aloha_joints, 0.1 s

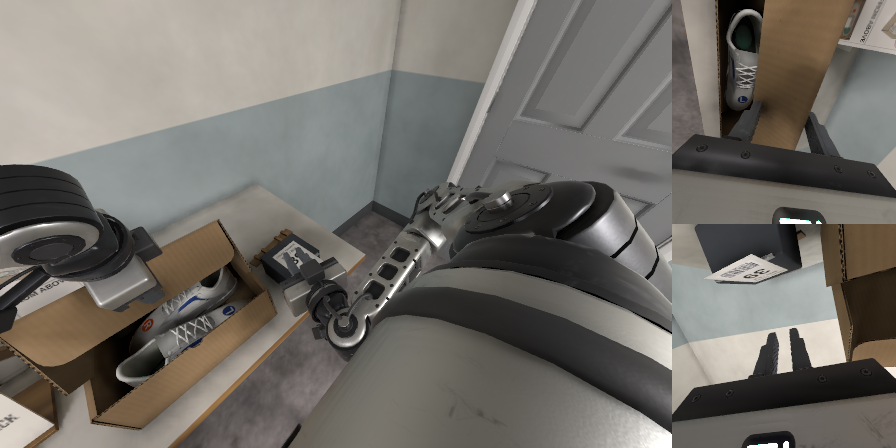R joints 36 54 -100 137 -48 -105 103, 360 -225 172, 95 -26 -18, 27 96 2, 17. L joints 103 15 -101 108 72 -80 4, 447 -6 251, 45 -1 -89, 89 -3 45, 59. Torso joints 473. Base. Head -48 44. Camera 95 -62 551, 48 -54 -69, -75 -67 0
[1.796, 0.260, -1.764, 1.878, 1.263, -1.393, 0.070, 0.54, 0.636, 0.945, -1.738, 2.398, -0.839, -1.829, 1.801, 0.16, 0.473, 0.000, 0.000, 0.000, -0.842, 0.760]

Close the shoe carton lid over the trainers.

[1.776, 0.253, -1.748, 1.768, 1.413, -1.382, -0.059, 0.53, 0.635, 0.947, -1.737, 2.396, -0.837, -1.829, 1.804, 0.16, 0.473, 0.000, 0.000, 0.000, -0.840, 0.760]
